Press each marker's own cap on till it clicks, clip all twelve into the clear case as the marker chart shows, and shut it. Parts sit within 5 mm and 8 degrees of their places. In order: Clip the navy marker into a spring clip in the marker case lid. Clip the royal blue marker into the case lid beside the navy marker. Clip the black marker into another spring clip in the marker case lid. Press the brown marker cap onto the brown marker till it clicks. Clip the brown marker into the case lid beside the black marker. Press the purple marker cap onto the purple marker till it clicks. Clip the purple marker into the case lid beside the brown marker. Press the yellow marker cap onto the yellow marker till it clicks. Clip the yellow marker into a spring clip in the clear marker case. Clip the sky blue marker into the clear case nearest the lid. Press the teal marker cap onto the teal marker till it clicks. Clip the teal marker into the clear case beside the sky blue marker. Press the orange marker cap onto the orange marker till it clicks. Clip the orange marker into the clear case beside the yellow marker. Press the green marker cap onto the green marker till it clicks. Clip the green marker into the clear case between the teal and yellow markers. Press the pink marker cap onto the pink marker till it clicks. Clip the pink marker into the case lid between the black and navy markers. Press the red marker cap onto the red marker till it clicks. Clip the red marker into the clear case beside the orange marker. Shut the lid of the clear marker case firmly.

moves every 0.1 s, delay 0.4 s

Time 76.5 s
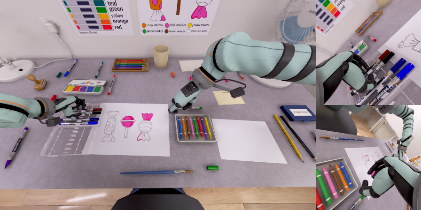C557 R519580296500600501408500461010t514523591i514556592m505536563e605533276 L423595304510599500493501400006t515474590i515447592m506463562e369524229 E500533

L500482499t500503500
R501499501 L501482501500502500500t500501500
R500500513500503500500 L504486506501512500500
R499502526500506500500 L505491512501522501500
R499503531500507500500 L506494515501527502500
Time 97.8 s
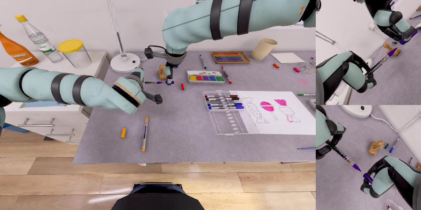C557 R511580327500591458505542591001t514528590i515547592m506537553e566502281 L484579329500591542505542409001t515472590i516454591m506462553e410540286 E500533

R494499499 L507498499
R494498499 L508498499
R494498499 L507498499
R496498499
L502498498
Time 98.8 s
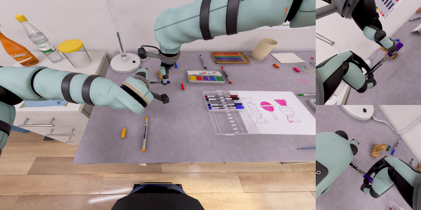C557 R507580328501591458506542590001t514528590i515547592m506537553e562503282 L488579329501591542507542409001t515472590i516454591m506462553e415541287 E500533

Rt503519489i504482486 Lt503481489i504517486
R500498499500503499500t504523486i505479483 L501498499500498499500t504477485i505520482
R500498500500509498500 L502498499500494498500t504478486m500500499
R499498499501511498500m500500499 L502498498500493497500t504478486i505521482
R498499498500508498500t505522486i505479483 L503498498t504479487
R498498498500504498500 L503498499500498499500
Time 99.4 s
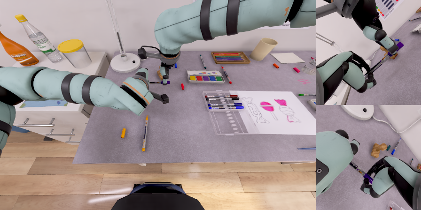C557 R507580327501591458506542590001t514529590i516547591m506537554e562503282 L488579329501591542507542409000t515471590i516454591m506463554e415541287 E500533

R498498499500503498500 L503498499500497499500
R497498499500503499500e496507504
R496498498500503499500e498509505 L504498498500498499500
R496499498500503499500 L505498499
R496499498500503499500 L505498499501498499500
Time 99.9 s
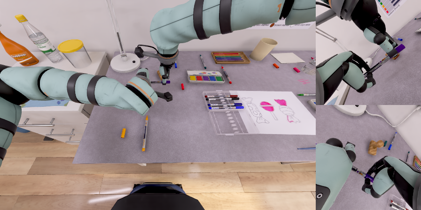C557 R506580328498591458520542589000t512530589i516547591m506537553e558502281 L488579329501591542515541410000t514470589i516454591m506463553e417542288 E500533

R496498498500504497500
R496498498500507496500 L504498498
R496498498500507497500e492507503
Re499510505
R497498498500496501500t511521487m500501500 L504499498500501501500
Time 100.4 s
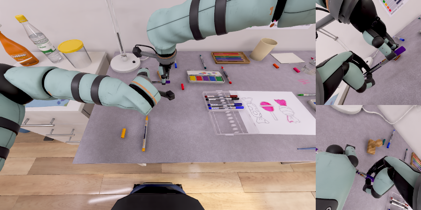C557 R506580328498591458526541587000t510531589i516547591m506537553e557503282 L489579329501591542519541411000t513469589i516454591m506463553e419542289 E500533

R497498498501489505500 L504498498500502501500
R497498498501487506500 L503498498500503502500
R497498498500490504500 L503498499500504502500
R497498498499497501500 L504499499500501501500
R497498498500505498500 L504499498500497499500
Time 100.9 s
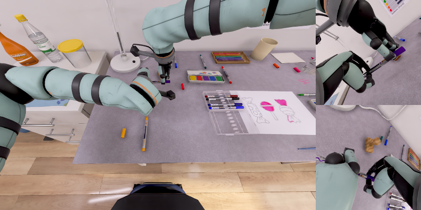C557 R506580328498591458533540585000t509531589i516547591m506537553e556504283 L489579329501590543520542411000t512469589i516454591m506463553e419542289 E500533

R496498498500507497500 L504499498500496498500t508479488m500499500
R496497498500504498500 L503498498e505498502
hold
hold
hold
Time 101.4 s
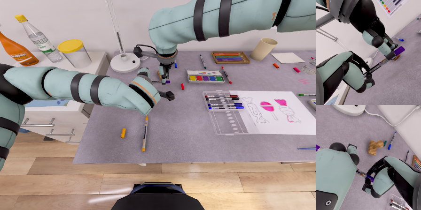C557 R506580328498591458523541588000t511531589i516547591m506538553e560505283 L489579329501590543518542411000t512469589i516454591m506463553e419542289 E500533

R499499498500496502500 L501498498500502502500
R501499498500492503500 L499498498500504502500
R503498498500491503500 L498499498500505502500
R504498498500492503500 L497498499500505503500
R503499499500495502500
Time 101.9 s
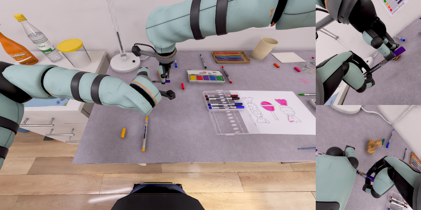C557 R506579328498591458527541587000t511531589i516547591m506538553e558504283 L489579329501590543521541411000t512469589i516454591m506462553e419541289 E500533

L499498499
R502499499
hold
Rt505518490i504483487 Lt505480489i505520483
Rt502506497i501493496 Lt504484492i504517487
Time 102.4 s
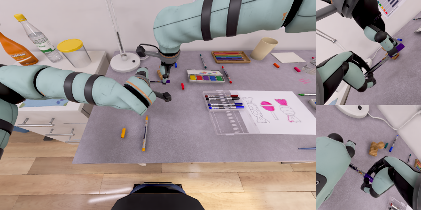C557 R507579327498591458513542590000t515530590i516547591m506538553e564506283 L488579329501591542512542410000t515470590i516455591m506462553e416540288 E500533

Rt500499500i500500501 Lt504488495i503514490
Ri500501500 Lt504490496i503512492
Rt500499500i500502500 Lt503491497i502510493
Rt500499499i500502499 Lt503492497i502509494
Rt499495499i499507499m500500501 Lt502492497i502508495
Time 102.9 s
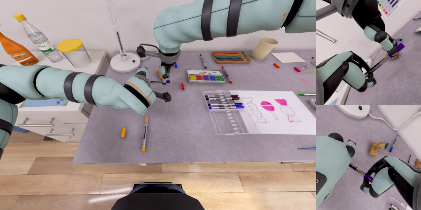C557 R507579327499591458513542590001t515529590i516546591m506538553e564506283 L488579329501591542512542410000t516470590i516455591m506462553e416540288 E500533

Rt499494500i499508500m500499504
Rt500496500m500500504 Lt501493497i501507496
Rt500500501i499502500m500499506
R503499499t500501500 L499498499
R513499499i500499500m500498507 L494498499
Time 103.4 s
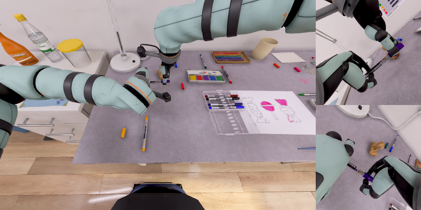C557 R507579327499591458513542590006t515526590i515550591m506538553e564506283 L488579329500591542512542410001t516472591i516455591m506462553e416540288 E500533

R525498499m499499507 L489499498i501506496
R536498498m500500504 L487499498t501493497
R539497498m500501500 L491499498499500500500
R524489499m500500499 L514501494493500500500
R508480499500500500500m500500499 L538504489487500500500
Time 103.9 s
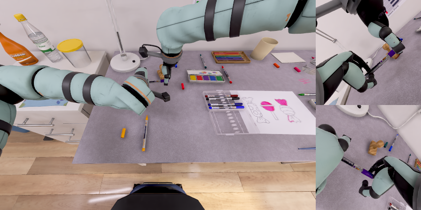C557 R510580327498591458513542590011t514523590i514556591m506537560e566506283 L487579329500591542512542410001t516472591i516455591m506462553e415540287 E500533

R502476499m500500499e498491496 L548506487484499500500e548496514
R500476499e496491496 L550506486484500500500
R499476499 L549505486484500500500
R499476499 L549506487485500500500
R500476499 L550504490488500499500
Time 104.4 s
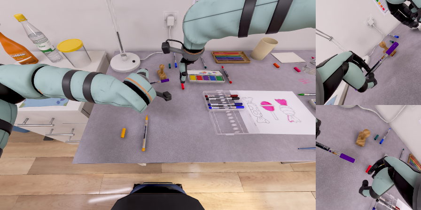C557 R524575327498591458513542590010t514523590i514556591m505536564e579504279 L491580326501594533513532406001t516472591i516455591m506462553e419540289 E500533

R500476498 L550502492491500499500
R499476499 L551500495495500499500
R499477499 L548499497
R500486499 L528498499
L508498500
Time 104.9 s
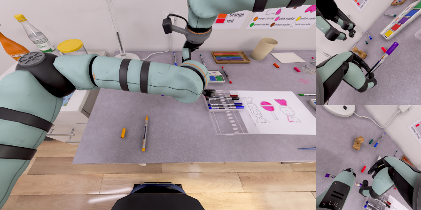C557 R523563327498591458513542590010t514523590i514556591m505536563e578499276 L518585319500600504513504401001t516472591i516455591m506462553e447539292 E500533

R498498499
hold
hold
hold
hold
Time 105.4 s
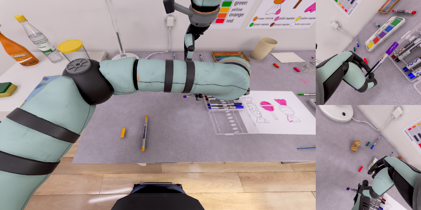C557 R523555328498591458513542590010t514523590i514556591m505536563e577496274 L537586318500600499514499401001t516472591i516455591m506462553e465540289 E500533

R499498498 L499497499
hold
hold
hold
B501496500
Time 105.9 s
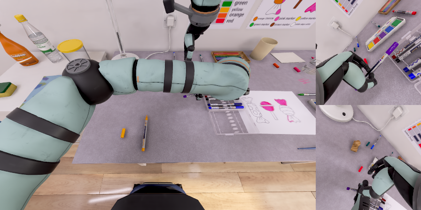C557 R523555327498591458513542590010t514523590i514556591m505536563e577496274 L537586318500600500513500401001t516472591i516455591m506462553e465540289 E500533

B505485501
Lt499493496i501506497 B510471501
B515459501
L505501500 B517452501
B516452501
B514459501
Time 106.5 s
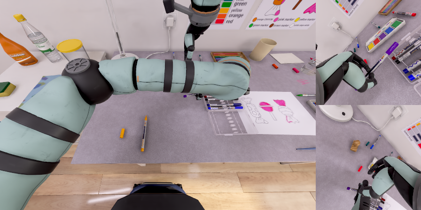C557 R524554327499591458513542590010t514523590i514556591m505536563e580496275 L538585318501600500513500401001t516472591i516455591m506462553e468539289 E500533

B510471501
B504486501
hold
hold
hold
